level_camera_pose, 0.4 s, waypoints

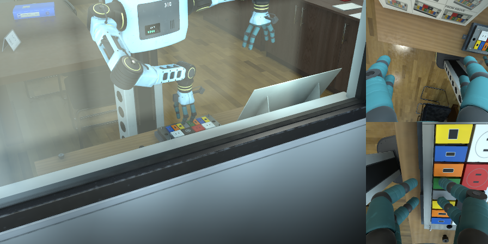R -18 904 1577, -3 100 4, 44 5 -90, 32, tips 18 -22 131, 19 26 130, -19 26 131, -19 -22 131. L 304 628 1722, 0 100 0, -81 0 -59, 112, tips 19 66 131, 19 -66 131, -19 -66 131, -19 66 131. Base. Camera 966, -1 51 86, 100 3 0
R495726644497600504544505410032t500500500i500500500m500500500r500500500 L576657681500600500419500441112t500500500i500500500m500500500r500500500 B500500500

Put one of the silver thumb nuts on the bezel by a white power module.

R495720644497600504544505410029i500497500m500497500 B501500500
